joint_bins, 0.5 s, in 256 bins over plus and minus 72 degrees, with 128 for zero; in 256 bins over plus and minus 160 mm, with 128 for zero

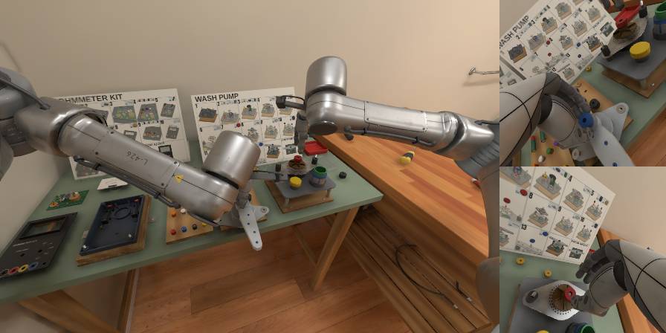R joints 74 68 -54 127 63 -100 89, 622 -254 168, 0 0 -100, 94 -34 0, 30, tips 15 27 134, 26 74 135, 6 74 136, -11 44 71. L joints 103 37 -89 133 59 -85 116, 507 -57 87, 2 1 -100, -99 12 -2, 24, tips 15 -30 134, 27 -70 135, 6 -70 136, -11 -47 60. Torso joints 596. Base. Camera 142 -16 460, 80 -13 -59, -16 -99 0

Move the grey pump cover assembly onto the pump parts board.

128 128 128 128 128 128 128 74 128 128 128 128 128 128 128 128 128 128 128 128 132 140 132 136 142 120 140 87 128 130 128 127 125 128 128 125 128 128 130 136 128 128 128 128
